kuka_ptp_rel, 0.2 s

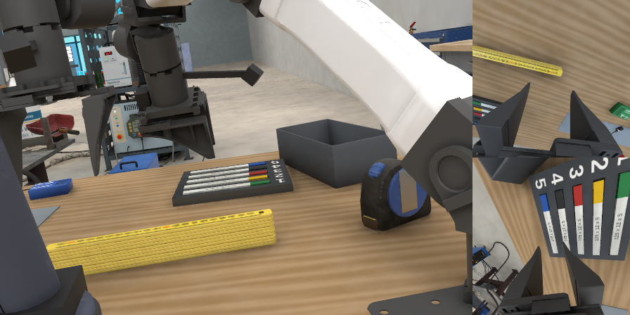R joints 29 50 50 66 102 -55, 534 -118 57, 29 -7 -95, -95 12 -30, 40. L joints 45 17 88 75 88 45, 261 50 108, -2 -3 -100, -1 100 -3, 75. Camera -226 -91 203, 97 -8 -22, -12 -98 -14

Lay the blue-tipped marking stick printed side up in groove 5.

R: PTP_REL {A1 0.41, A2 -6.40, A3 1.93, A4 2.12, A5 0.11, A6 0.41}
R: GRIP(74.9)
